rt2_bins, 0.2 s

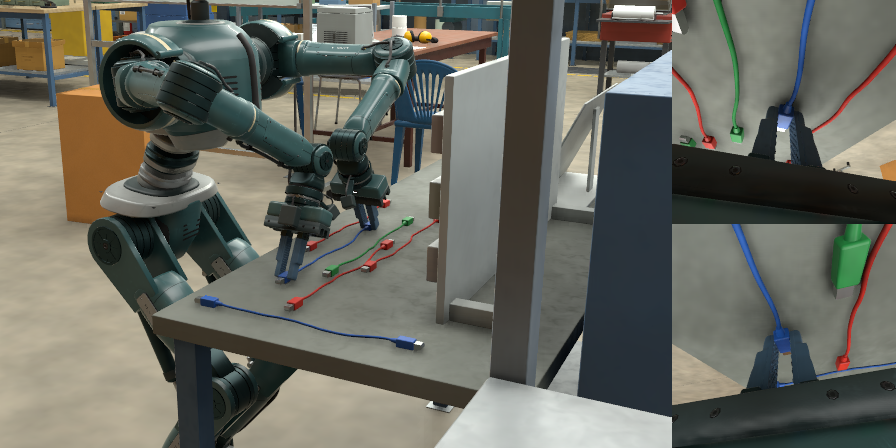R 383 -260 17, 0 -47 -88, 100 0 0, 15. L 383 84 17, 1 47 -88, -100 1 -1, 15. Base. Camera 1137 -1523 555, -44 85 -29, 89 46 0

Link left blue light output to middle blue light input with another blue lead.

0 130 129 142 128 128 149 255 130 128 141 128 128 105 255 128 128 128
